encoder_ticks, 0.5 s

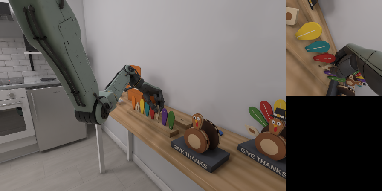R joints -26 18 92 -46 -92 15, 626 81 106, -11 -55 -82, 98 -19 0, 2, tips 20 45 148, 31 67 150, 8 65 150, -13 51 68. Torso joints 733. Base. Camera -39 -408 429, 71 64 -28, 67 -74 0
1754,2256,3096,1522,1003,2224,2,20,45,148,31,67,150,8,65,150,-13,51,68,733,0,0,2048

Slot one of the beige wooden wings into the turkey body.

1822,2157,3391,1637,915,2142,0,21,54,146,30,64,149,8,61,148,-13,51,68,733,0,0,2048
